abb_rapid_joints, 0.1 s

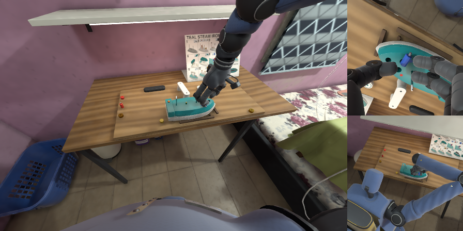R joints 140 37 -119 137 -63 19 59, 556 -139 129, 17 4 -99, -61 79 -7, 24, tips 0 -25 158, 15 22 160, -15 22 160. Torso joints 466. Base. Head 3 48. Camera 134 -1 480, 67 3 -74, 5 -100 0
MoveAbsJ [140.1,37.1,-118.8,137.1,-62.8,19.0,58.8], vmax, fine, tool0;
g_MoveTo 24.1;
Set_thumb [0.0,-24.5,158.2];
Set_index [15.2,22.3,160.2];
Set_middle [-15.2,21.8,160.0];
Set_torso [466.0];
Set_base [0.0,0.0,0.0];
Set_head [2.6,47.9];

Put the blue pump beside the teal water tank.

MoveAbsJ [140.2,37.1,-118.8,137.3,-62.9,19.0,59.2], vmax, fine, tool0;
g_MoveTo 24.2;
Set_thumb [0.0,-24.1,159.0];
Set_index [15.2,22.8,160.1];
Set_middle [-15.2,21.9,159.8];
Set_base [0.0,0.1,0.0];
